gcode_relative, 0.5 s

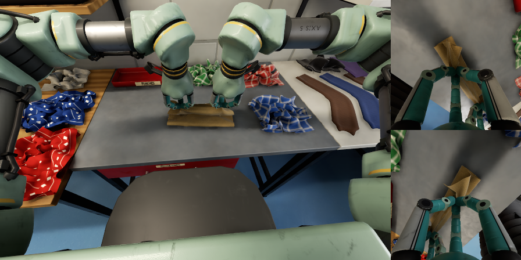R 467 -126 878, 28 -2 -96, -96 6 -28, 0, tips 0 -10 143, 6 4 142, -5 3 142. L 477 12 877, 27 -1 -96, 96 -6 27, 0, tips 0 8 144, 6 -4 143, -6 -4 143. Base. Head -5 51. Camera 101 -7 1208, 62 -5 -78, -8 -100 0

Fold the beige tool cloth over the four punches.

T1 G91 G1 X-35.1 Y2.4 Z-27.0 A-0.2 B-4.3 C0.0 S21.1
T2 G91 G1 X-35.3 Y2.7 Z-26.8 A-0.4 B-4.5 C0.0 S22.3
